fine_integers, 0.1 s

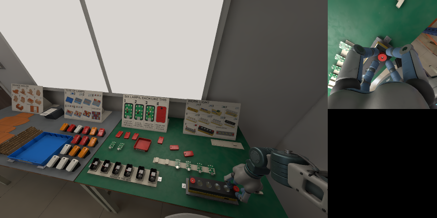R 298 -144 97, 0 0 -100, -98 19 0, 34, tips 0 -26 158, 27 0 157, 0 27 157, -27 0 158. Base. Camera 27 176 718, 81 13 -57, 15 -99 0
29792,-14375,9705,19958,-24251,0,3376,0,-2614,15751,2664,0,15723,0,2662,15716,-2697,0,15792,0,0,0

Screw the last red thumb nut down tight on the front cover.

29789,-14386,9600,19917,-24290,-1,2853,0,-2114,15751,2264,0,15723,0,2262,15716,-2097,0,15692,-5,9,0
